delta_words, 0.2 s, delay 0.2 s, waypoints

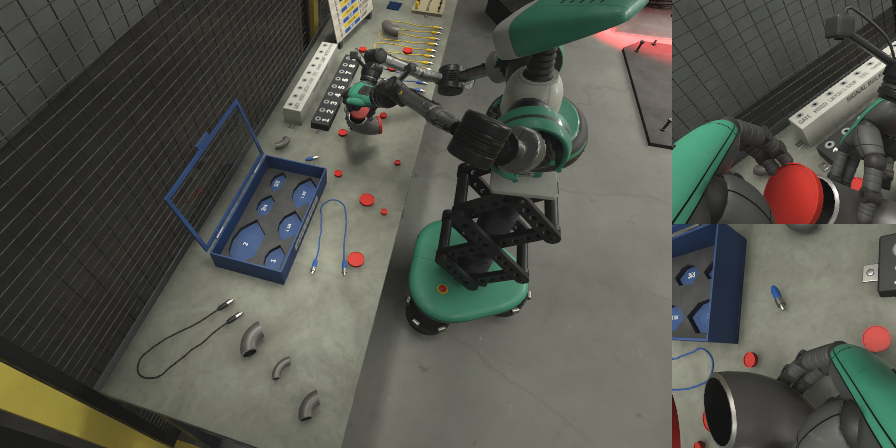R 89 891 1084, 22 34 -92, -72 69 8, 52, tips 14 15 124, 24 81 125, 5 82 126, -10 43 56, -22 42 51. L 75 801 1037, -5 94 34, 81 23 -53, 54, tips 15 -13 124, 23 -81 125, 6 -81 125, -10 -43 56, -22 -42 51. Base. Camera 1020, 0 80 60, 100 0 0

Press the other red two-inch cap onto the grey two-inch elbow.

R up 2 tipaway 0 close 15t506541487i498477496m500478494r500500500l500500500 L left 2 down 16 away 8 tipnear 2 tipleft 1 close 15t501485498i499507500m500507499 B500500500
